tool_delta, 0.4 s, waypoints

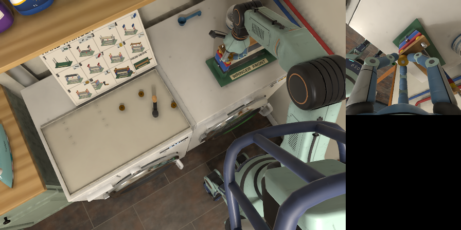R 228 926 527, 0 100 0, 69 0 72, 24, tips 0 -21 147, 16 9 146, -18 10 146. Base. Camera 1125, 0 96 29, 100 0 0

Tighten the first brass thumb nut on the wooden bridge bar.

R500500501500500500480t500517491i481488487m521488487 B500500500
